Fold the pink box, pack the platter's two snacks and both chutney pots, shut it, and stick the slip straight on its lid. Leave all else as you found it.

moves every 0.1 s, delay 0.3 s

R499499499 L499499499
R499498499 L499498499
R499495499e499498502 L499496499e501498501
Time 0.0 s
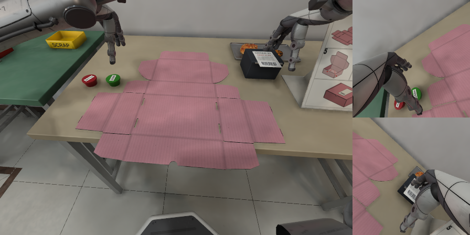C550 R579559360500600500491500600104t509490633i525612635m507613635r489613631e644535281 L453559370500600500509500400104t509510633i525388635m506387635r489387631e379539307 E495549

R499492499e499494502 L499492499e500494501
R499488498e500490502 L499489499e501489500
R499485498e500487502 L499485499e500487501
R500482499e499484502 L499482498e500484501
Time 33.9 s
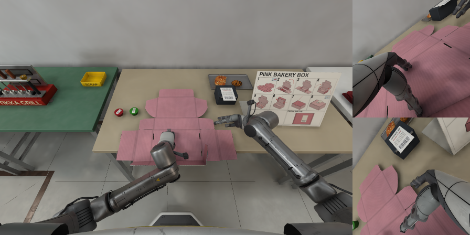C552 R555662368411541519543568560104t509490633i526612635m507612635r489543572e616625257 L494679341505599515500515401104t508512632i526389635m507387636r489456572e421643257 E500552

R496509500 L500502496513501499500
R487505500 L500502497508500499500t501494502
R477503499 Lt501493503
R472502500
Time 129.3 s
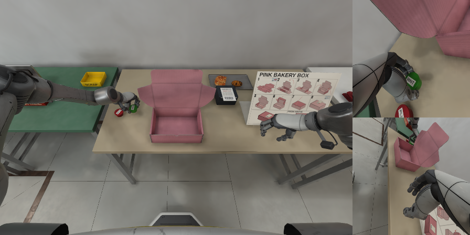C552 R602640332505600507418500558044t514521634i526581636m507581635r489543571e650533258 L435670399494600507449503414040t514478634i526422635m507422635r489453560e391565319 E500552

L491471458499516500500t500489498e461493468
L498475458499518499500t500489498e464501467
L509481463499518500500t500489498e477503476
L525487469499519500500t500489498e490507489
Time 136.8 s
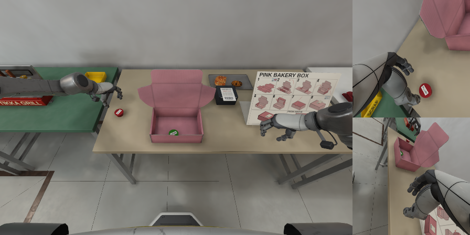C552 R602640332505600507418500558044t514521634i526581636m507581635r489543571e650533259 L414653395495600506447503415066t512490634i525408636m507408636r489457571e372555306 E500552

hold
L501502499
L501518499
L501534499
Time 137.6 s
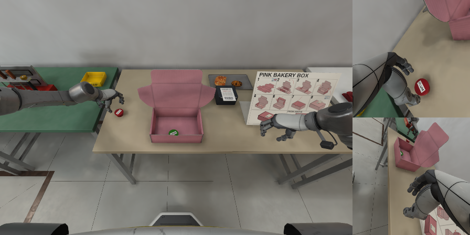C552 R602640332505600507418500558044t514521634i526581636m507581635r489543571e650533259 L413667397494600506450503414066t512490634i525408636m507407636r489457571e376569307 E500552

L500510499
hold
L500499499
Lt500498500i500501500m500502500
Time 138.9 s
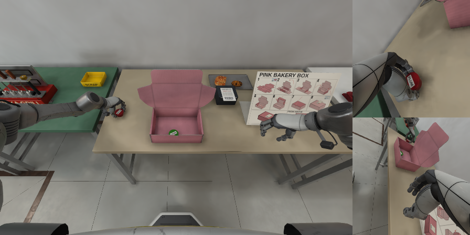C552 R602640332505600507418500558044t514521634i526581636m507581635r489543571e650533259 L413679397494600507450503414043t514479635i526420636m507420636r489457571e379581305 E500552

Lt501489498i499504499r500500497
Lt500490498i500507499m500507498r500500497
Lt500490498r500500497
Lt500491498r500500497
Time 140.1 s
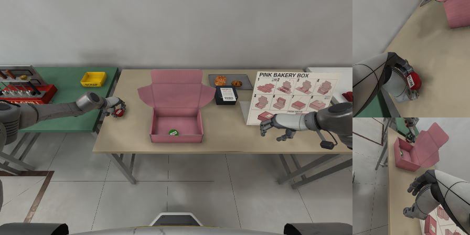C552 R602640332505600507418500558044t514521634i526581636m507581635r489543571e650533259 L413679397494600507450503414040t514478634i526421635m507421635r489455562e379581305 E500552

L504461495t500489498
L508456488t500489498
L515460477t500489498i499505499
L523468467t500489498
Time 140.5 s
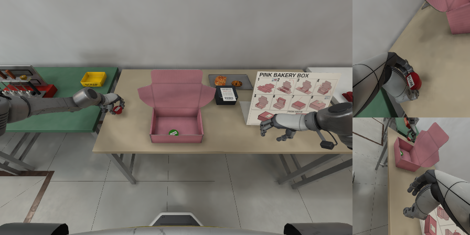C552 R602640332505600507418501558044t514521634i526581636m507581635r489543571e650533258 L413671397494600507450503414040t514478633i526421635m507421635r489453560e377572306 E500552

L529474463t500489498
L532477465t499490499e521448514
L537483469t499490499e525461515
L541489473t499489499e526476516
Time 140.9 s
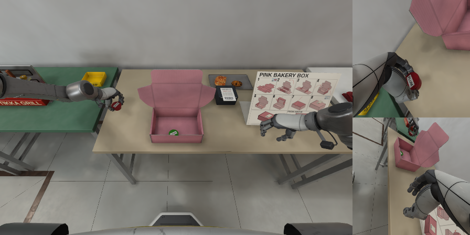C552 R602640332505600507418501558044t514521634i526581636m507581635r489543571e651533259 L419655388494600508450504414040t514478633i526421635m507421635r489453560e375547309 E500552

L545494478t499489498e525488516
L547499481t499489498e525498517
L549502484t499489498e524506517
L549502486t499489498e523512516
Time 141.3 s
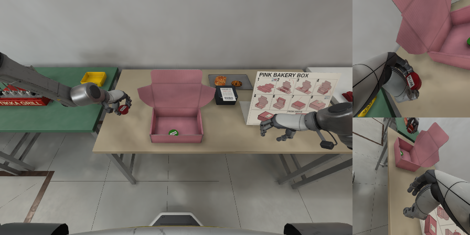C552 R602641332505600507418500558044t514521634i526581636m507581635r489543571e650533259 L435647375494600507450503414040t514478634i526421635m507421635r489453560e384529315 E500552

L549503487t499489498e521517515
L549502487t499489498e518522513
L549502487t499489498e517525512
L546503487t499490498e517527511
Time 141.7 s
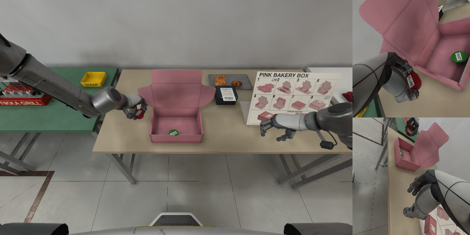C552 R602640332505600507418500558044t514521634i526581636m507581635r489543571e650533259 L456648368494600507450503414040t514478634i526421635m507421635r489453560e395530322 E500552

L528501491t499490498e510519506
L509500496t499489498e503508502
Lt499489498
Lt499489498
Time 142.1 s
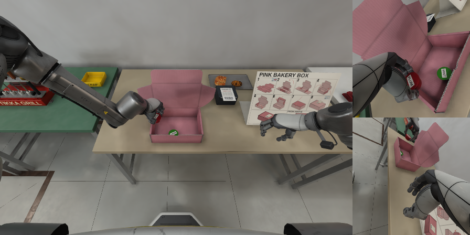C552 R601640332505600507418500558044t514521634i526581636m507581635r489543571e650533259 L477649363494600506450502414040t514478634i526421635m507421635r489453560e402540327 E500552

Lt498489498
Lt498489498
L500510499t498489498
L500530499t498489498
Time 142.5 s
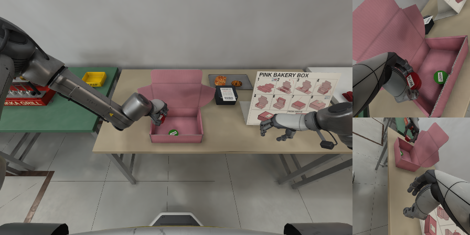C552 R601640332505600507418500558044t514521634i526581636m507581635r489543571e650533259 L480649362494600507450503414040t514478634i526421635m507421635r489453560e403542327 E500552

L499546499t498490498e507544502
L499550499t498490498e507546500
L499542499t498489498e506540498
L499529499t498489498e505528498
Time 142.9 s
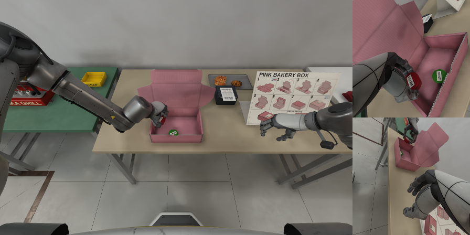C552 R601640332505600507418500558044t514521634i526581636m507581635r489543571e650533259 L480655362494600507450503414040t514478634i526421635m507421635r489453560e403547328 E500552

L499518499t498489498
L499514498t498489498
L499510498t499495499i500503499m500503499
L499505499t500499500i500501500m500501500
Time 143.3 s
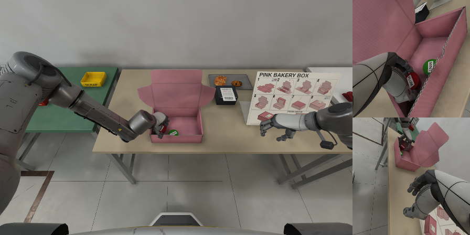C552 R602640332505600507418500558044t514521634i526581636m507581635r489543571e650533258 L480674362494600506450502414040t514478634i526421635m507421635r489453560e406563327 E500552

Lt500501500i500499500m500499500
hold
Lt500501500i500499500m500499500
Li500499500m500499500
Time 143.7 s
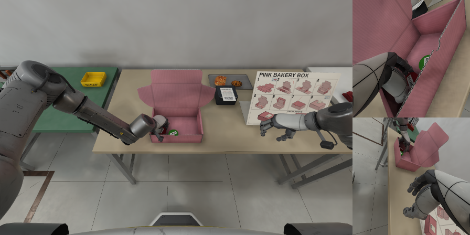C552 R601640332505600507418500558044t514521634i526581636m507581635r489543571e650533259 L480678362494600507450503414041t514479634i526421635m507421635r489453560e406568326 E500552

Lt499504500i500495500m500494500
Lt499509500i500491500m500490500r500502505
Lt499508500
Lt499504500r500501506
Lt500501500i500498500m500499500r500501506
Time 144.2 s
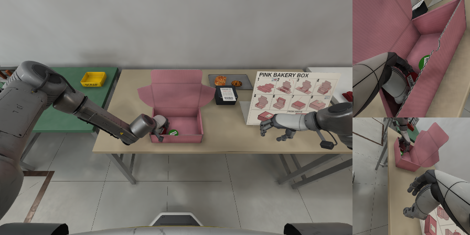C552 R601640332505600507418500558044t514521634i526581636m507581635r489543571e650533259 L480678362494600507450503414049t513482634i526417635m507416636r489453560e406568326 E500552

Lr500501505
Lr500501504
Lr500501502
hold
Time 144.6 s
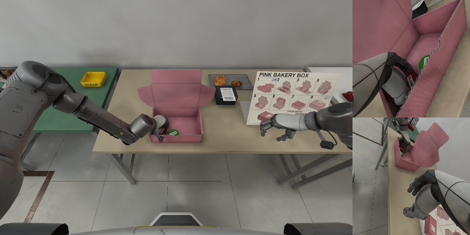C552 R601640332505600507418500558044t514521634i526581636m507581635r489543571e650533259 L480678362494600507450503414062t512488634i526410635m507410636r489456568e406568326 E500552

hold
R493481508500499500500 L499477499
R486464518501498500500 L499454499e496461505
R483456522501498500500 L499444500e496448505
R483457521500498500500e493485512 L497448498e496452502
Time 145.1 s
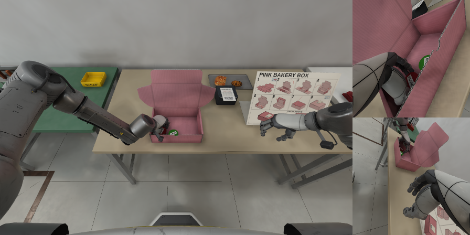C552 R601640332505600506418500557044t514521634i526581636m507581635r489543571e650533259 L479678362494600507450503414062t512488634i526410635m507410636r489457571e406568326 E500552

R483457522500497500500e494488512 L486455494500502500500e485459493
R484457522 L473466489500504500500e470471485
R482457521500498500500 L460480485499506500500e455487475
R482457521500497500500 L452490482499507501500
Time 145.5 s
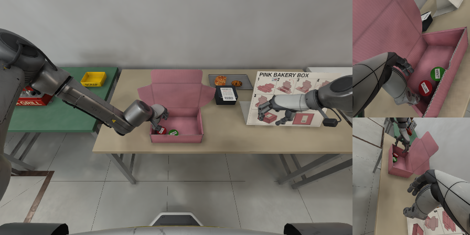C552 R595622342505600508416500555044t514521634i526581636m507581635r489543571e648525262 L479655362494600507449503414062t512488634i526410635m507410636r489457571e403549327 E500552

R482457521 L448494481499508501500
R485460520500498500500 L449494481499508500500
R491476511 L450495481499508500500e460491462
R496491503 L450495481500507500500e465492461
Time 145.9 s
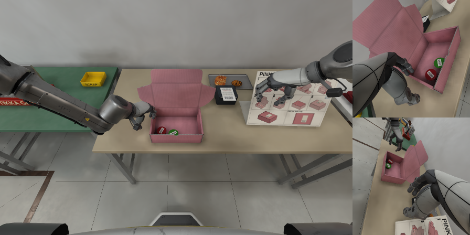C552 R588603352504600508414500552044t514521634i526581636m507581635r489543571e645519267 L462647355494600507441503419062t512488634i526410635m507410636r489457571e386541318 E500552

L450495481500507501500
L449495480499507501500
L449495481499508500500
L449495481499508500500
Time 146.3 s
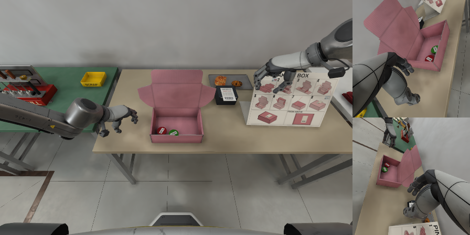C552 R585595356504600508414500550044t514521634i526581636m507581635r489543571e643515270 L440645348495600508433503426062t512488634i526410635m507410636r489457571e368537301 E500552

L449495482499507500500
L450495482499507500500
L450495481499507501500
L454495483499507501500
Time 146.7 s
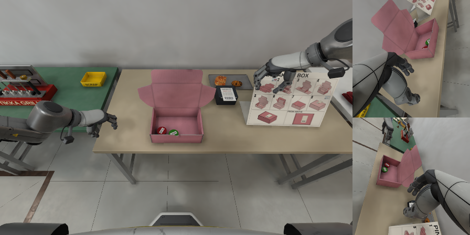C552 R585595356504600508414500550044t514521634i526581636m507581635r489543571e643515270 L419643340495600508424502435062t512488634i526410635m507410636r489457571e355535280 E500552

L471496489
hold
L500500500500500500500
hold
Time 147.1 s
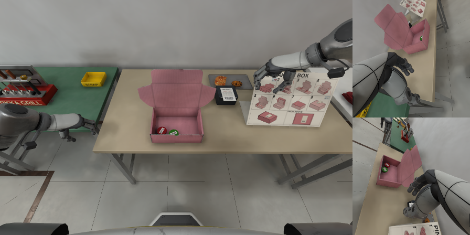C552 R585595357504600508414500550044t514521634i526581636m507581635r489543571e643516271 L398641333495600508418500443062t512488634i526410635m507410636r489457571e348534261 E500552

R501499499
hold
L500499498
hold
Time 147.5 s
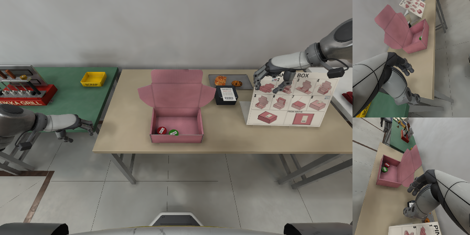C552 R585595357504600508414500550044t514521634i526581636m507581635r489543571e642515271 L397641333495600507418500443062t512488634i526410635m507410636r489457571e348534259 E500552

R501499499 L501500498
hold
hold
R500499498
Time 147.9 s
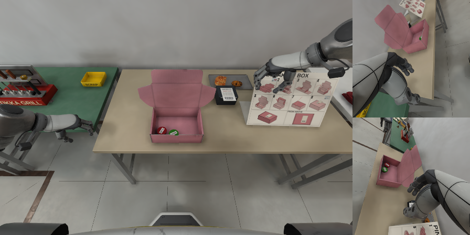C552 R585595357504600508414500550044t514521634i526581636m507581635r489543571e643515271 L398641333495600508418500443062t512488634i526410635m507410636r489457571e348534259 E500552

hold
B500498501
B501493505
B503486509
B504479514
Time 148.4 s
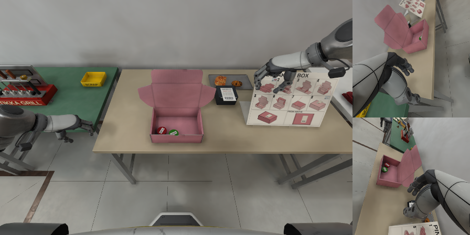C552 R585595356504600508414500550044t514521634i526581636m507581635r489543571e643515270 L398641332495600508418500443062t512488634i526410635m507410636r489457571e348534259 E500552

B505471518
B506464522
B508458526
B509452530
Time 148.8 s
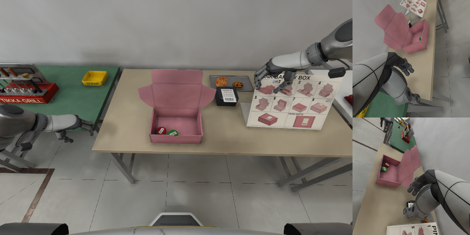C552 R586595357505600508414500550044t514521634i526581636m507581635r489543571e644516271 L398641333496600508418501443062t512488634i526410635m507410636r489457571e349534260 E500552

L500499499 B510447534
B511442537
B512438539
B513435541
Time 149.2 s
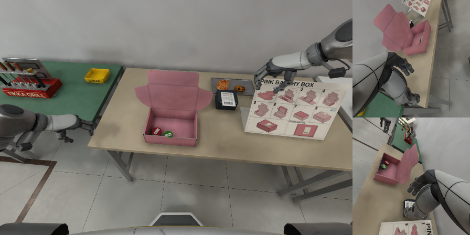C552 R585595357504600508414500550044t514521634i526581636m507581635r489543571e643516271 L398641333495600508418501443062t512488634i526410635m507410636r489457571e348534260 E500552

B513432543
B514430544
B514429544
B514430544
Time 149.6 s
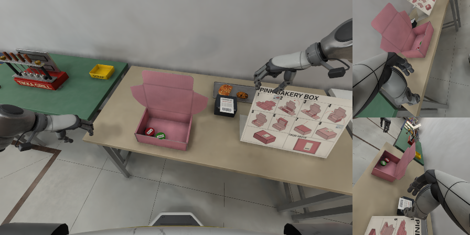C552 R585595357504600508414500550044t514521634i526581636m507581635r489543571e643516271 L398641333495600508418501443062t512488634i526410635m507410636r489457571e348534259 E500552

B514430544
B514431544
B513434542
R500499499 B512437539
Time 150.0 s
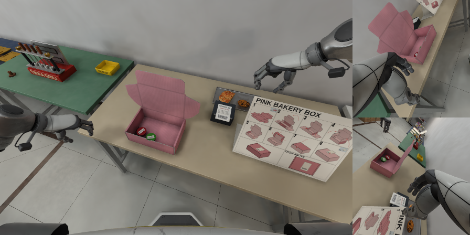C552 R585595357504600508414500550044t514521634i526581636m507581635r489543571e645516274 L398641333495600508418500443062t512488634i526410635m507410636r489457571e351534257 E500552

B512441537
B511445535
B509451532
B508456528
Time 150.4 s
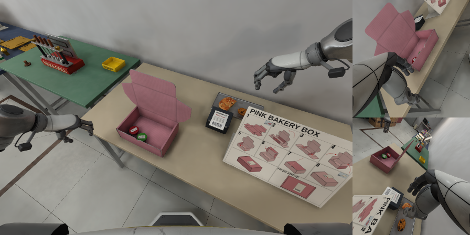C552 R585595357504600508414500550044t514521634i526581636m507581635r489543571e642516271 L397641332495600508418500443062t512488634i526410635m507410636r489457571e347534259 E500552

B507462524
B506468519
B504476515
B503484510
